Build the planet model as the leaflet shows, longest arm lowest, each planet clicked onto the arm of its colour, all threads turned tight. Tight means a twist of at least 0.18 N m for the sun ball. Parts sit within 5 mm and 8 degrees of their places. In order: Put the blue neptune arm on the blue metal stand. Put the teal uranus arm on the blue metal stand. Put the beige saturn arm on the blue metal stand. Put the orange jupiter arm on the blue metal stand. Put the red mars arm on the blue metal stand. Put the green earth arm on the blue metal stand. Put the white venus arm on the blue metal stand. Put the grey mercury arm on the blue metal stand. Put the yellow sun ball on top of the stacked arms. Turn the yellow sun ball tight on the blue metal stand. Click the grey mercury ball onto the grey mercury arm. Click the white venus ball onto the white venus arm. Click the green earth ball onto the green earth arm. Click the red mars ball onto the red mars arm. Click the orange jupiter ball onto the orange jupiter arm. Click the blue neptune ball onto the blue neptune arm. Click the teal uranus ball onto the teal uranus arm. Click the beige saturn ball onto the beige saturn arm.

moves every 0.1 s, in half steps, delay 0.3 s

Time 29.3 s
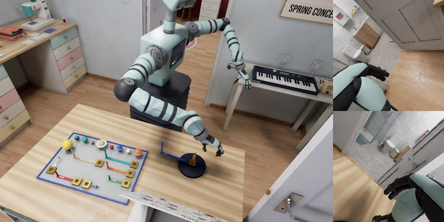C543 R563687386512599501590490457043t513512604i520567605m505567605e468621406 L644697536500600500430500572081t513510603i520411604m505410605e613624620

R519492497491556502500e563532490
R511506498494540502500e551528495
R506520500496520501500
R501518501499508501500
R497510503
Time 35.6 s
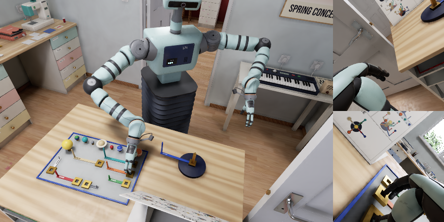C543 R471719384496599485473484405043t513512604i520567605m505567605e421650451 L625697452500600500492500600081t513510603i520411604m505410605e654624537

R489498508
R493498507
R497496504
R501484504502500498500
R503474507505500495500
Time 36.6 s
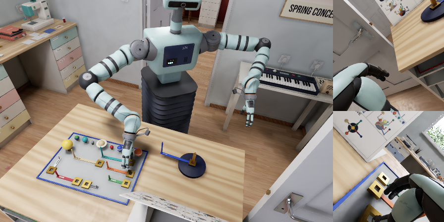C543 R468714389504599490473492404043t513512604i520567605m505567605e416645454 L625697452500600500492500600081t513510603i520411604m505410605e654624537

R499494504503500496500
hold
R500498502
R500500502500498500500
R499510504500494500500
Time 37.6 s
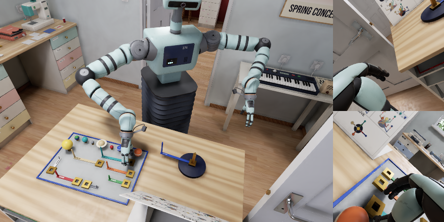C543 R468716393512599497477500403043t513512604i520567605m505567605e412642457 L625697452500600500492500600081t513510603i520411604m505410605e654624537

hold
R500500502
hold
hold
Rt500503500i500498500m500497500
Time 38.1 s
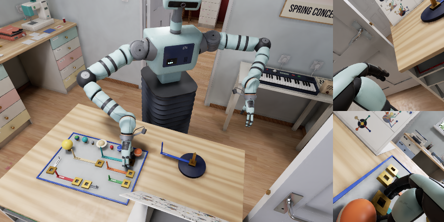C543 R468721393512599497478500402043t513512604i520567605m505567605e413645457 L625697452500600500492500600081t513510603i520411604m505410605e654624537

Rt500505500i500496500m500495500
Ri500496500
Rt500505500i500495500m500495500
Rm500496500
Rt500503500i500496500m500496500
Rt500499500i500501500m500500501
Rt500507499i500498500m500497499
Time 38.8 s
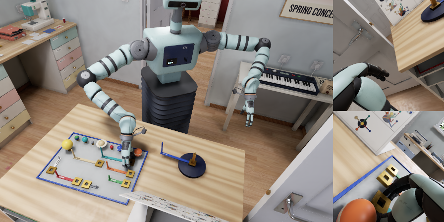C543 R468721393512599497478500402033t513517604i520562605m505562605e413645457 L625697452500600500492500600081t513510603i520411604m505410605e654624537

Rt501515497i499495499m500494498
Rt501519495i499492498m500492497
Ri499492498
Rt501518495i499490498m499490497
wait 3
R500472502
R502444502500498500500e492464499
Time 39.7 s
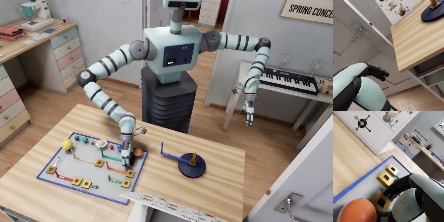C543 R468721393512599497478500402029t513519604i520560605m505560605e413645457 L625697452500600500492500600081t513510603i520411604m505410605e654624537

R514424502500492500500e495452495
R532416501500484500500e502456490
R563426498500468500500e511470482
R590442496502454498500e525492472
R606456495502446500500
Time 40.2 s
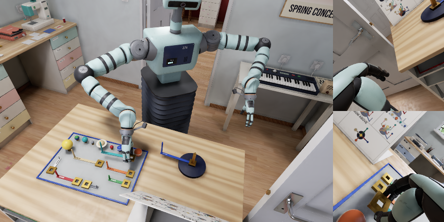C543 R471708393512599497482499402029t513519604i520560605m505560605e412638457 L625697452500600500492500600081t513510603i520411604m505410605e654624537

R614464496500442500500
R616470496500440498500
R618470497500440498500
R618470497498438498500
R618472497498438498500
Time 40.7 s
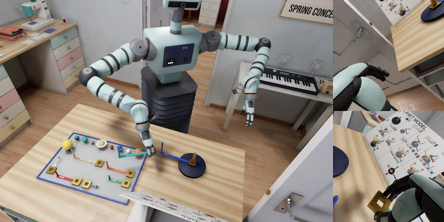C543 R497696392511599504529500404029t513519604i519560605m505560605e419636449 L625697452500600500492500600081t513510603i520411604m505410605e654624537

R618472497500440498500
R616474496500442500500
R606480497498446500500
R589488498498454498500
R557506501498470498500
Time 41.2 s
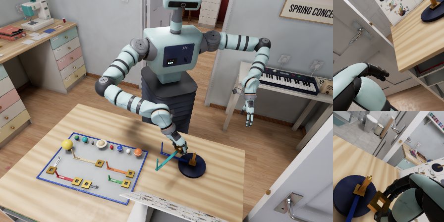C543 R530689390508599510577501436029t513519604i519560605m505560605e440640436 L625697452500600500492500600081t513510603i520411604m505410605e654624537

R526520502498486498500
R508516501
R498504502500500500500
hold
hold
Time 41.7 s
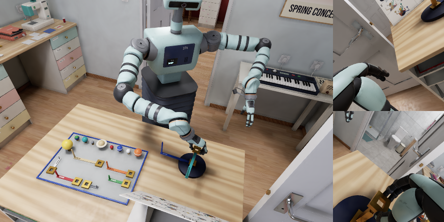C543 R547690390505599512592500462029t513519604i519560605m505560605e460644432 L625697452500600500492500600081t513510603i520411604m505410605e654624537

R496506501498496500500
R494516501498492500500
R494520501498494500500
R496518501500496500500
R497514504
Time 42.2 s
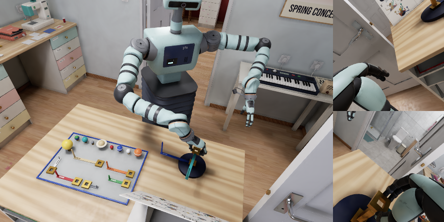C543 R546692390505599511593500464029t513519604i519560605m505560605e461645432 L625697452500600500492500600081t513510603i520411604m505410605e654624537

R497512504
R498512502t500518495m500491497
R500510502
hold
R498498502
